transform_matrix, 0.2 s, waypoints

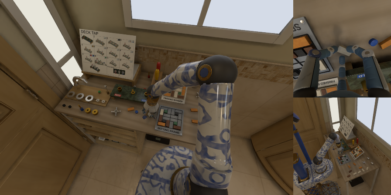R 417 253 27, 5 8 -100, 66 74 9, 26, tips 0 -22 147, 18 11 147, -18 10 147. Base. Camera 12 170 751, 58 15 -80, 25 -97 0
matrix: -0.745 0.665 0.052 0.417 0.666 0.741 0.079 0.253 0.014 0.093 -0.996 0.027; gripper: 0.026; thumb: 0.000 -0.022 0.147; index: 0.018 0.011 0.147; middle: -0.018 0.010 0.147
base: 0.000 0.000 0.000

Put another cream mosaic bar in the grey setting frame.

matrix: -0.746 0.664 0.051 0.416 0.666 0.742 0.081 0.253 0.016 0.094 -0.995 0.022; gripper: 0.005; thumb: 0.000 -0.017 0.147; index: 0.013 0.008 0.147; middle: -0.012 0.007 0.146
